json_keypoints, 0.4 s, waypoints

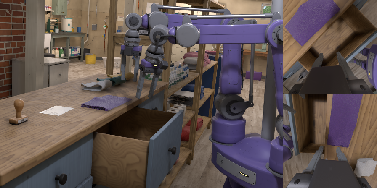R 397 -340 1131, 0 0 -100, 69 -72 0, 45. L 413 -159 1097, 6 -21 -98, -99 -9 -4, 46. Camera 1070 1073 1381, -45 -87 -20, -89 45 8
{"right": {"points": [397.1, -339.5, 1251.2, 374.7, -316.3, 1131.2, 419.7, -363.0, 1131.3]}, "left": {"points": [405.6, -133.6, 1214.4, 380.4, -161.7, 1095.8, 445.9, -155.4, 1098.7]}}

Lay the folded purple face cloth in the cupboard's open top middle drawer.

{"right": {"points": [397.3, -339.4, 1251.4, 374.9, -316.2, 1131.3, 419.9, -363.0, 1131.4]}, "left": {"points": [459.4, -166.3, 1232.8, 436.9, -173.5, 1110.6, 498.4, -195.7, 1118.3]}}
